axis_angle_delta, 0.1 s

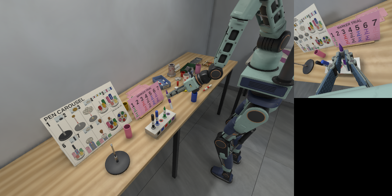R 386 417 952, 72 34 -61, 23 -94 -25, 13. Base. Camera -34 1035 1491, 57 -57 -60, -74 -66 -8

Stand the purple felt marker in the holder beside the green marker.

position: -0.6 0.0 -2.0; rotation: -0.61 -0.60 0.52 9.6; gripper: 0.0
base: 0.0 0.0 0.0
